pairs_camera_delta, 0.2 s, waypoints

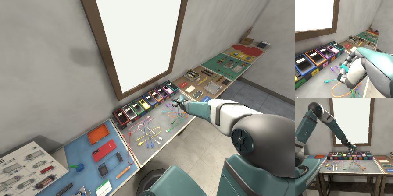R 206 41 763, -39 35 85, 59 -62 52, 2, tips 18 35 105, 19 59 107, 7 45 62. Base. Head 52 50. Camera 825, 0 -64 -77

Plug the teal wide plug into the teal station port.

position x=+9 y=-34 z=-44 rotation rx=+2.5 ry=+0.3 rz=+5.0 grip=-2 thumb thumb_x=+2 thumb_y=+13 thumb_z=-7 index index_x=+2 index_y=-16 index_z=-9 middle middle_x=+0 middle_y=+0 middle_z=+0
